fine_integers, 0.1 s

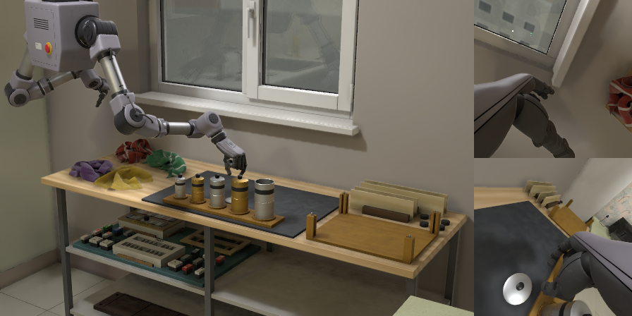R 398 -572 140, 0 0 -100, 44 -90 0, 17, tips 15 24 125, 22 69 125, 5 43 74, -11 40 66, -27 38 59. L 380 338 286, 21 56 -80, -94 -10 -31, 96, tips 15 12 123, 26 -105 124, 5 -106 125, -16 -106 122, -40 -102 103. Base. Camera -1298 -2534 970, 63 72 -28, 76 -65 1
39770,-57198,14041,30610,7045,-22,1720,1509,2397,12456,2246,6921,12531,500,4314,7369,-1130,4005,6597,-2708,3779,5936,38032,33752,28569,-19534,16014,2673,9600,1502,1199,12308,2592,-10542,12444,500,-10619,12530,-1612,-10633,12168,-3972,-10202,10319,0,0,0

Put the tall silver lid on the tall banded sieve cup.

40777,-55425,9641,30449,7711,-22,1722,1510,2400,12460,2274,6960,12535,500,4315,7380,-1134,3968,6583,-2716,3777,5945,38019,33731,28543,-19546,16033,2665,9600,1500,1197,12309,2592,-10542,12444,500,-10618,12530,-1612,-10633,12168,-3972,-10201,10319,2,-1,1
